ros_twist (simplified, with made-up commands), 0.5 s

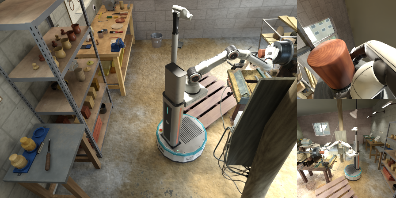R 909 -213 315, 89 12 -45, 35 47 81, 85, tips 20 14 177, 34 121 178, 9 120 178, -14 59 80, -31 59 73. Base. Camera -962 -908 1387, 34 60 -72, 84 -55 -5

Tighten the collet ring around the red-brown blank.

twist: {linear: {x: -0.002, y: -0.002, z: -0.004}, angular: {x: 0.57, y: -0.41, z: 0.01}}
gripper: {position: 0.070}
thumb: {thumb_x: 0.000, thumb_y: 0.000, thumb_z: 0.000}
index: {index_x: 0.000, index_y: 0.000, index_z: 0.000}
middle: {middle_x: 0.000, middle_y: 0.000, middle_z: 0.000}
ring: {ring_x: 0.000, ring_y: 0.000, ring_z: 0.000}
little: {little_x: 0.000, little_y: 0.000, little_z: 0.000}
cmd_vel: {linear: {x: 0.000, y: 0.000}, angular: {z: 0.000}}
